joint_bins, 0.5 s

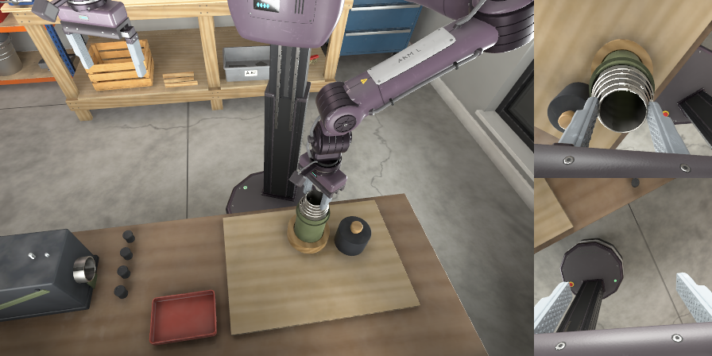R joints -15 133 29 119 -73 39 142, 406 -293 497, 0 0 -100, 0 -100 0, 110. L joints 99 36 -126 108 -59 -2 118, 427 165 213, 0 0 -100, -64 -77 0, 51. Torso joints 896. Base. Camera 901 136 860, -61 -13 -78, -22 97 2

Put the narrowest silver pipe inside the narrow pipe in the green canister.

128 128 128 128 128 128 128 255 128 128 128 128 129 128 128 148 128 128 128 128
